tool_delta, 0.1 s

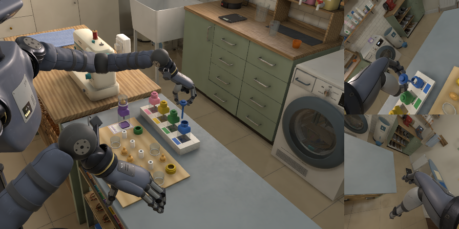R -65 609 514, 0 100 0, 100 0 6, 96, tips 15 -12 123, 21 106 124, 4 106 125, -13 107 122, -28 104 102. L 77 742 1163, -1 100 0, -99 -1 -11, 27, tips 15 -24 124, 24 -66 125, 6 -67 125, -10 -42 57, -22 -42 51. Base. Camera 987, 2 57 82, 100 -4 0

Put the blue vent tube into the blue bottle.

R500500500 L499489511501500500486t501489498i499505499m500505498r500499499l500500500 B500500500
